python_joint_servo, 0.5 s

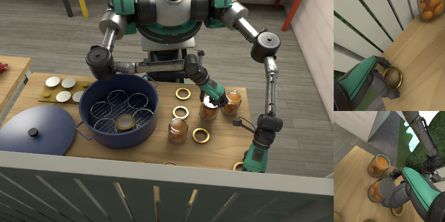R joints 101 22 -84 106 71 -60 20, 481 117 99, 0 0 -100, 41 91 0, 62, tips 15 9 124, 24 86 125, 6 85 125, -10 40 65, -22 39 59. L joints 102 29 -95 50 98 -43 -11, 764 182 15, -1 -1 -100, -87 49 0, 83, tips 15 2 124, 23 -95 126, 6 -96 125, -10 -40 66, -21 -39 60. Torso joints 101. Base. Camera 1051 -174 854, -58 10 -81, 15 99 2
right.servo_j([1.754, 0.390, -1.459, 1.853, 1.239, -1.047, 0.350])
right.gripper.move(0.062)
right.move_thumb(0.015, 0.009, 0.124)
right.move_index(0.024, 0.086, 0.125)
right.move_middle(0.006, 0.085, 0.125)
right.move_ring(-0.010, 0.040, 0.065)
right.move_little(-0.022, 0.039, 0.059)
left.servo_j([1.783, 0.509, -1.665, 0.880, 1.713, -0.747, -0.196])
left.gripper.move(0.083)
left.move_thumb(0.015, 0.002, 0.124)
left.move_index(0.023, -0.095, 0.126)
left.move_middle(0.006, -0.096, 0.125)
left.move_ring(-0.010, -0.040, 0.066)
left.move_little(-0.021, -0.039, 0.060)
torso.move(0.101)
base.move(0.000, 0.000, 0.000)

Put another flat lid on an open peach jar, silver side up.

right.servo_j([1.753, 0.391, -1.461, 1.853, 1.238, -1.047, 0.349])
right.gripper.move(0.064)
right.move_thumb(0.015, 0.007, 0.124)
right.move_index(0.024, 0.088, 0.125)
right.move_middle(0.006, 0.086, 0.125)
right.move_ring(-0.009, 0.040, 0.065)
right.move_little(-0.021, 0.039, 0.059)
left.gripper.move(0.074)
left.move_thumb(0.015, -0.007, 0.125)
left.move_index(0.023, -0.091, 0.126)
left.move_middle(0.006, -0.090, 0.125)
left.move_ring(-0.010, -0.040, 0.065)
left.move_little(-0.021, -0.039, 0.059)
